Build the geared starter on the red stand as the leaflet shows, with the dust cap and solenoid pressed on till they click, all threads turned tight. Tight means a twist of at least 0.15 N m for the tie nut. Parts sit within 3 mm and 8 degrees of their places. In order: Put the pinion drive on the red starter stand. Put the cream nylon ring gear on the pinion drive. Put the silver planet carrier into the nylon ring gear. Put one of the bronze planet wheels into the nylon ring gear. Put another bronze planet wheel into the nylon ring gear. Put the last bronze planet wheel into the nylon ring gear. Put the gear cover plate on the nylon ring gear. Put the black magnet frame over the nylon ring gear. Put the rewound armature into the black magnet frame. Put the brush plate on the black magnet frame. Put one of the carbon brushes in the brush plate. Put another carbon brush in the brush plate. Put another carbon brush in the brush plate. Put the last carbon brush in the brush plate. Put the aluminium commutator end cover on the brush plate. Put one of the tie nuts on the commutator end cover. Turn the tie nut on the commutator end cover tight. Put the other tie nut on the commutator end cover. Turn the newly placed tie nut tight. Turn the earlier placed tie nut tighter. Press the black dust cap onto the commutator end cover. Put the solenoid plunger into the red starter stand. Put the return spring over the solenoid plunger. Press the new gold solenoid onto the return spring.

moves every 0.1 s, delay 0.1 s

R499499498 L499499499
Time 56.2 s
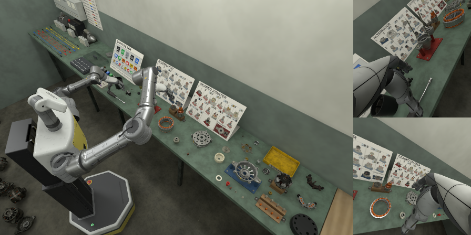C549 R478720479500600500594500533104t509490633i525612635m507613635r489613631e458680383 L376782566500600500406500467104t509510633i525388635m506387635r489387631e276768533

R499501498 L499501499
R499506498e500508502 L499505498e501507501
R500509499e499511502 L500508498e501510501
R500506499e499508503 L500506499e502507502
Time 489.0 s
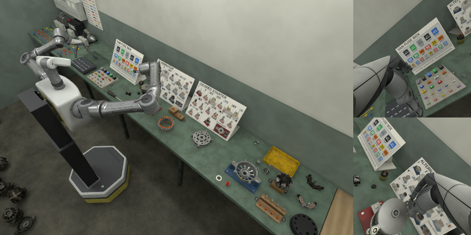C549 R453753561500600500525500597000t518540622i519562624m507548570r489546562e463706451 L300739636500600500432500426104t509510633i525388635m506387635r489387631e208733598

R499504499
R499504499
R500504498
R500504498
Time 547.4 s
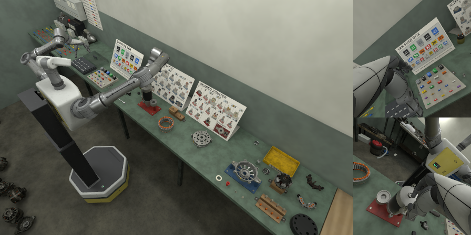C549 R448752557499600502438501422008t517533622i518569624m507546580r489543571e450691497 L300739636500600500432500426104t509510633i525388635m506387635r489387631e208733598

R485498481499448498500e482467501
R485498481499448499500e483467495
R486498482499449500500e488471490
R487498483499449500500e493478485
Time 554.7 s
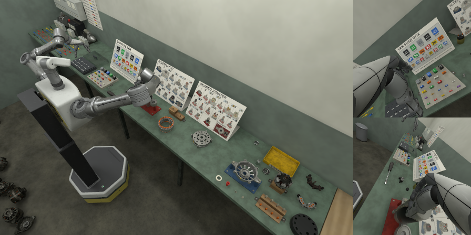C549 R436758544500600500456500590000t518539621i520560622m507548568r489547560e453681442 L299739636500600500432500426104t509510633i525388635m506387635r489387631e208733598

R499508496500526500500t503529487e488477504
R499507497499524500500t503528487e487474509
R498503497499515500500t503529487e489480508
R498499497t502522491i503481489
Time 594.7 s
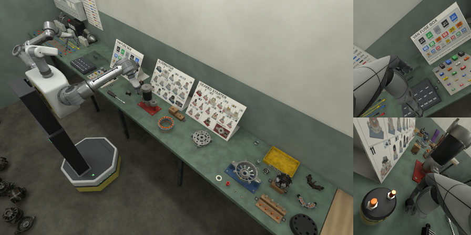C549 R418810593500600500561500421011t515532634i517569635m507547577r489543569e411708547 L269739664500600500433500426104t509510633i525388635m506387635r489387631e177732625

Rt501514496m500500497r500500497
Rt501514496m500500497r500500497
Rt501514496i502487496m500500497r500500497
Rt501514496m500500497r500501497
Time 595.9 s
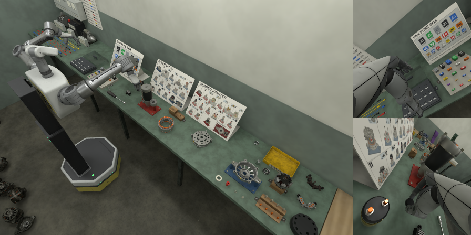C549 R418795593500600501561500421011t516532634i517569635m507549568r489547560e412698543 L269739664500600500433500426104t509510633i525388635m506387635r489387631e177732625

R501448498t501514496
R503449495t501514496
R506449491t501514496e497470484
R510452484499499501500t501514496e499471478
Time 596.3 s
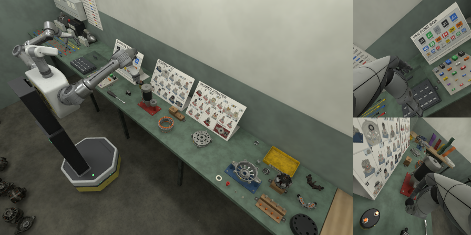C549 R418775592500600501561500421011t516532634i517569635m507549567r489547560e411688538 L269739664500600500433500426104t509510633i525388635m506387635r489387631e177732625

R515456476499497500500t501514496
R520464468500496500500t501514496
R524469463500496500500t501514496
R525473461499496500500t501514496
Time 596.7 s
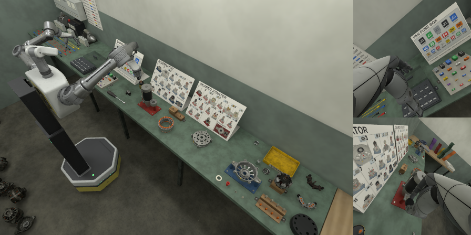C549 R426757581500600501565501424011t516532634i517569635m507549567r489547560e413675524 L269739664500600500433500426104t509510633i525388635m506387635r489387631e177733625

R525475461499496500500t501514496
R525476461499496500500t501514496e505488458
R526477460499496500500t501514496e503490458
R524486462500496500500t501514496e505496461
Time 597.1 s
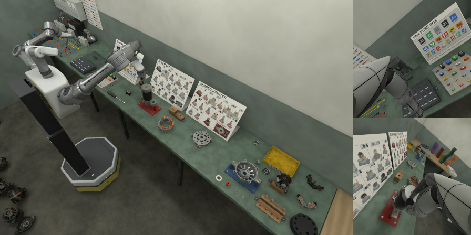C549 R438745562499600500570500429011t516532634i517569635m507549567r489547560e417668498 L269739664500600500433500426104t509510633i525388635m506387635r489387631e177733625

R521498466500496500500t501514496
R514512478t501514496
R506520490t501514496
R501514498t501514496
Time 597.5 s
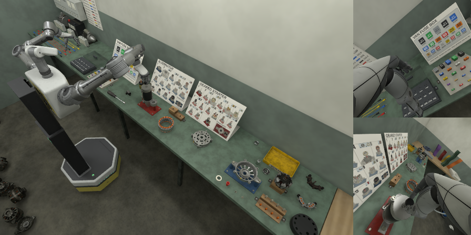C549 R444747552499600500573501432011t516532634i517569635m507549567r489547560e419669488 L269738664500600500433500426104t509510633i525388635m506387635r489387631e177732625

Rt501514496
R499500499t501514496
Rt501514496
Rt501517495i503483495m500500501
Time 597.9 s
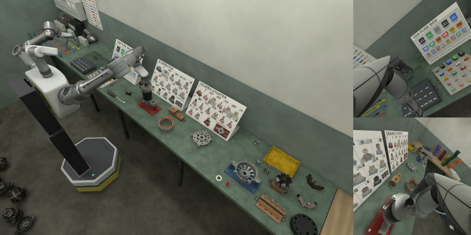C549 R444750552500600500573500432011t516532634i517569635m507549567r489547560e420671489 L269739664500600500433500426104t509510633i525388635m506387635r489387631e177732625

R499501499499500499500t502528490i504473489r500499501
R499503499498500499500t503533486i505468485
R499504499t503534486
R499504499499500500500t503534486i506468486r500501499
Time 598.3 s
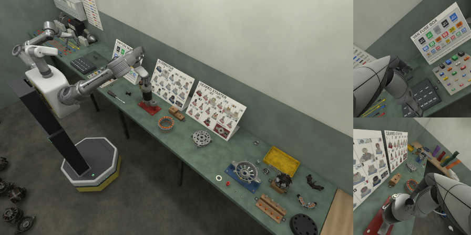C549 R444751552500600498573498432009t516533634i517568635m507549568r489546561e420671490 L269739664500600500433500426104t509510633i525388635m506387635r489387631e177732625

R499504498t503533486m500500499
R500504498t503533486i504468485
R500504498t503534486
R500505498t503534486
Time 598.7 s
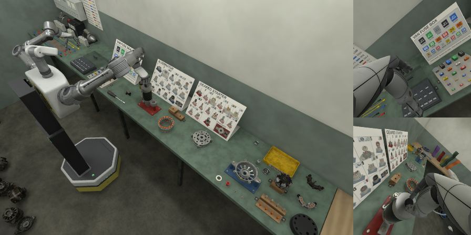C549 R444752552501600497573498432000t517539632i518562633m507549567r489547560e420671491 L269739664500600500433500426104t509510633i525388635m506387635r489387631e177732625

R500508499t503527488i505474488
R500510499t503527488i505473487
R500512499t503527488
R501501499t502521491i504478490m499500501
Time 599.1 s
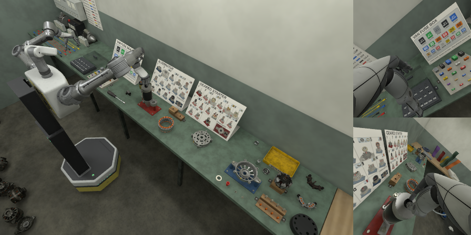C549 R444752552501600498573498432000t517540632i517563634m507549567r489547560e420672491 L269739664500600500433500426104t509510633i525388635m506387635r489387631e177732625

Rt501516494i503483493r500499501
Rt501515495i503484494m500500502r500499502
Rt501516494i503483493m500500502
Rt501517493i503482492
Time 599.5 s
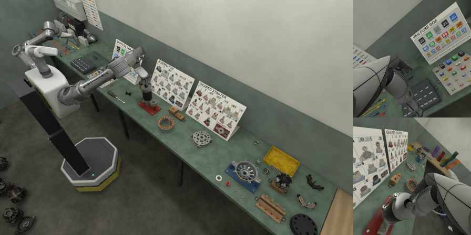C549 R444752552500600497573498432000t517540633i517563634m507548569r489546561e420672491 L269739664500600500433500426104t509510633i525388635m506387635r489387631e177732625

Rt501518493i503480492
R500500499t502519492i504479491
Rt502521492i504478491
Rt502522491i504477490
Rt502523490
R501500499t502521491i502478490
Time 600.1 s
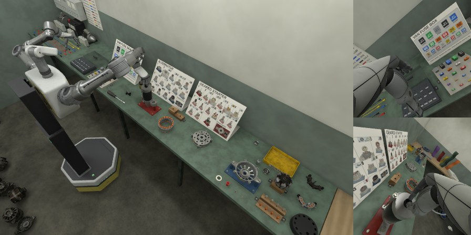C549 R444752552500600497573498431000t517540633i523563635m507548570r489546562e420671491 L269739664500600500433500426104t509510633i525388635m506387635r489387631e177732625

Rt500511496i494487494m500499503r500499503
Rt499496500i493502499m500498508r500498507
Rt498489501i495510501m500498508r500497508
Rt498488501i498511501m500500503r500499506
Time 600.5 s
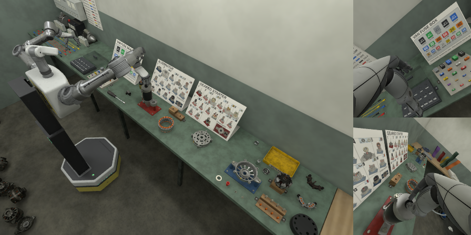C549 R445752553501600497573498432000t517539633i519564634m507547575r489544567e420671491 L269739665500600500433500426104t509510633i525388635m506387635r489387631e177732625

Rt498488502i497509502m500500502
Rt499496501i498502500m500500502
Rt500500501i499499500
Rt500502500m500501502
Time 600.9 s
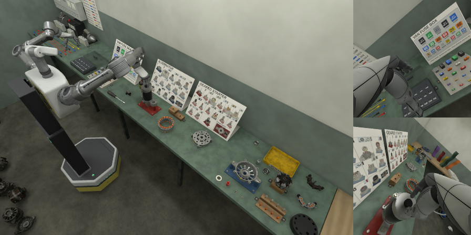C549 R444752552500600497573498432017t515527634i516573636m507546579r489544571e420671491 L269739664500600500433500426104t509510633i525388635m506387635r489387631e177732625

hold
hold
R501489498
R505478499501498500500t500499500i500501500
R516476501502494499500t499497500i500503500
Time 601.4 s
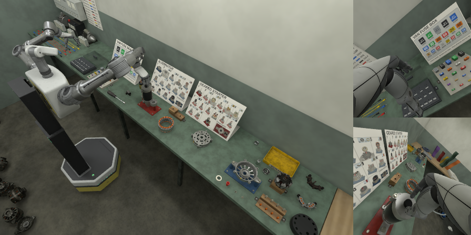C549 R444750552500600497573498432015t515528634i516573636m507547580r489544571e420671491 L269739664500600500433500426104t509510633i525388635m506387635r489387631e177732625

R528481503503490498500i500503500
R536491504504487498500
R541500505505485498500
R539504504505486497500
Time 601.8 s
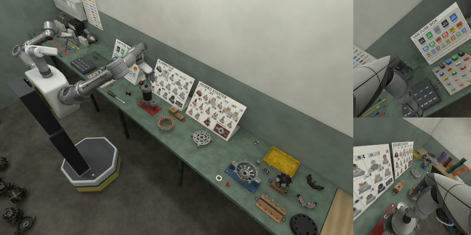C549 R455743554502600501582499442020t514526635i516575636m507547580r489544571e420671485 L269739664500600500433500426104t509510633i525388635m506387635r489387631e177732625

R534503503505488497500
R527502502504490498500
R520502502503492499500
R511501501502496499500
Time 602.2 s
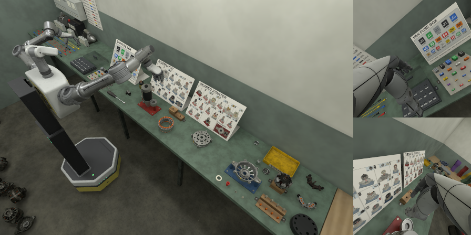C549 R470744557503600507591500458020t514525635i516576636m507547580r489544571e422675481 L269739664500600500433500426104t509510633i525388635m506387635r489387631e177732625

hold
hold
hold
hold
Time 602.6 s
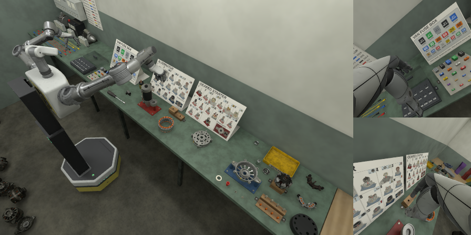C549 R473745557504600509592500462020t514525635i516576636m507547580r489544571e422676480 L269739664500600500433500426104t509510633i525388635m506387635r489387631e177732625

hold
B500497500
B500493500
B501488500
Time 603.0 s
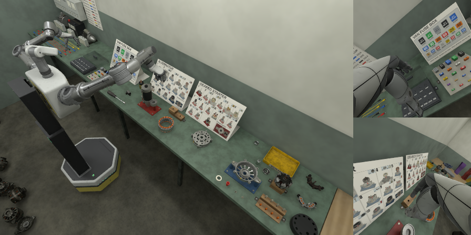C549 R474744557504600509592500462020t514525635i516576636m507547580r489544571e423676479 L270739664500600500433500426104t509510633i525388635m506387635r489387631e178732624

B501482500
R502501497 B501476500
B501472500
B501468501
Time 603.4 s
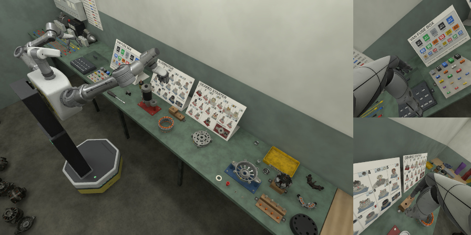C549 R481745551504600509592500462020t514525635i516576636m507547580r489544571e429676475 L276739658500600500433500426104t509510633i525388635m506387635r489387631e183732620

B501462501
B502458500
B502454500
B502450500
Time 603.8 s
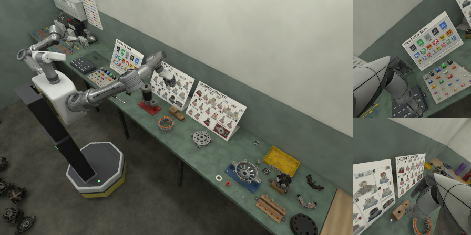C549 R496745539504600509592500462020t514525635i516576636m507547580r489544571e445676462 L291739645500600500433500426104t509510633i525388635m506387635r489387631e200732606

B502446500
B502443501
B502439501
B502437500
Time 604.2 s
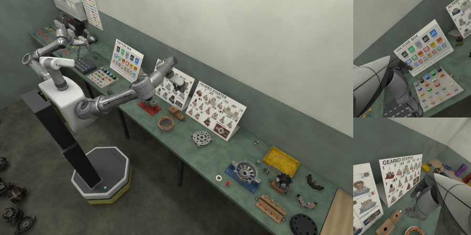C549 R515745523504600509592500462020t514525635i516576636m507547580r489544571e464676446 L310739629500600500433500426104t509510633i525388635m506387635r489387631e218732590

B502434500
B503432501
B503430501
B503429500
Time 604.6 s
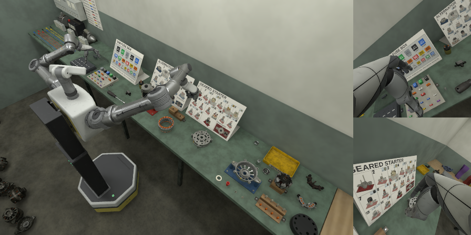C549 R535745506504600509593500462020t514525635i516576636m507547580r489544571e481676432 L330739612500600500433500426104t509510633i525388635m506387635r489387631e235732575

B503427500
B503427501
B503427501
B502427500
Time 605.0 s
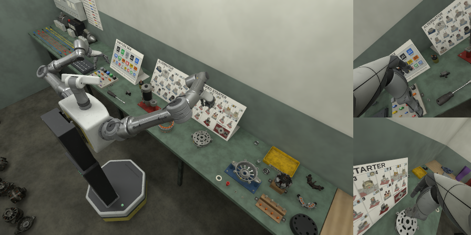C549 R562745483504600509593500462020t514525635i516576636m507547580r489544571e512676406 L357739589500600500433500426104t509510633i525388635m506387635r489387631e266732549

B502427500
B503428501
B503429501
B503431500
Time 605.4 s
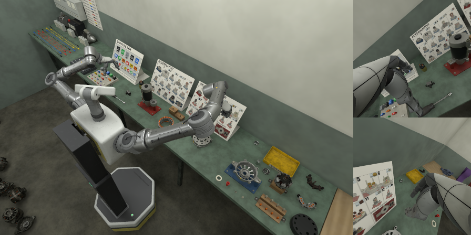C549 R584745465504600509593500462020t514525635i516576636m507547580r489544571e531676391 L379739571500600500433500426104t509510633i525388635m506387635r489387631e284732534

B503433500
B502435501
B502438501
B502441500
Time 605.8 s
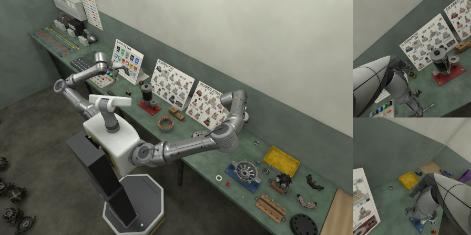C549 R607745447503600509593500462020t514525635i516576636m507547580r489544571e554676372 L401739552500600500433500425104t509510633i525388635m506387635r489387631e307732514

B502444500
B502447501
B502451501
B502456500
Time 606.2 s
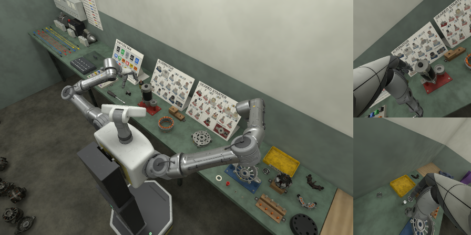C549 R625745432503600509593500463020t514525635i516576636m507547580r489544571e573676356 L420739536500600500433500425104t509510633i525388635m506387635r489387631e326732498

B502460500
B501464500
B501469500
B501474500
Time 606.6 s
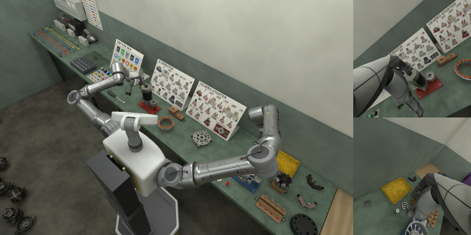C549 R638745421503600509593500463020t514525635i516576636m507547580r489544571e587676345 L433739525500600500433500425104t509510633i525388635m506387635r489387631e340732487

B501479500
B501485500
B500490500
B500495500
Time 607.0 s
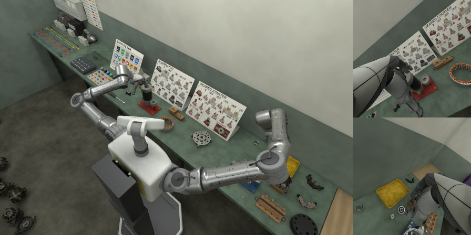C549 R645745415503600509593500463020t514525635i516576636m507547580r489544571e594676339 L440738520500600500433500425104t509510633i525388635m506387635r489387631e347732481

hold
hold
hold
hold
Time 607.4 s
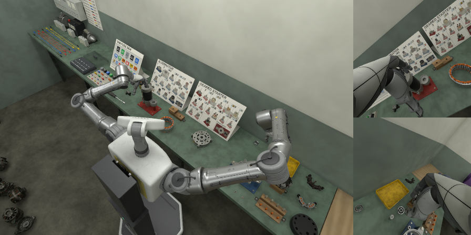C549 R645745415504600509593500463020t514525635i516576636m507547580r489544571e595676338 L440739520500600500433500425104t509510633i525388635m506387635r489387631e348732480

hold
R500511496
R499523495
R500532494
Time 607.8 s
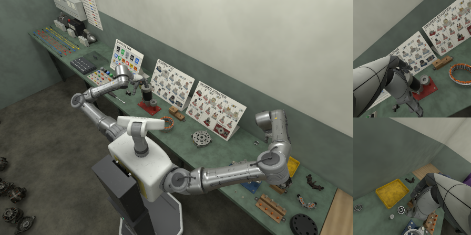C549 R645750414504600509593500463020t514525635i516576636m507547580r489544571e596677338 L440739520500600500433500425104t509510633i525388635m506387635r489387631e348732480

R500538493
R500543493
R500545495501501500500
R499545497e507515513
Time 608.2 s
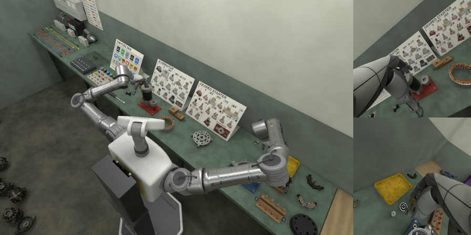C549 R645769412503600509593500462020t514525635i516576636m507547580r489544571e599684339 L440739520500600500433500425104t509510633i525388635m506387635r489387631e348732480

R499544498e506515516
R499541498
R499537498
R500529498
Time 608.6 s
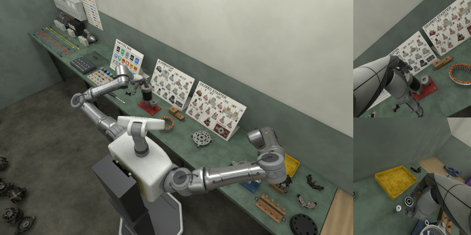C549 R645787412503600509592500462020t514525635i516576636m507547580r489544571e602691345 L440739520500600500433500425104t509510633i525388635m506387635r489387631e348733480

R500521499
R499511499
R499502499
hold
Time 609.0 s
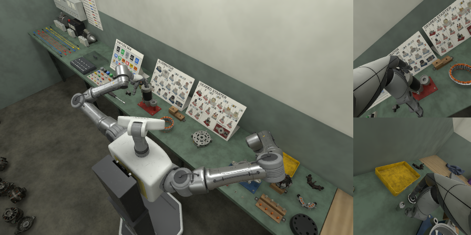C549 R645793412504599510592500462020t514525635i516576636m507547580r489544571e603694347 L440739520500600500433500425104t509510633i525388635m506387635r489387631e348733480

hold
R502506504
R504514509
R503517508
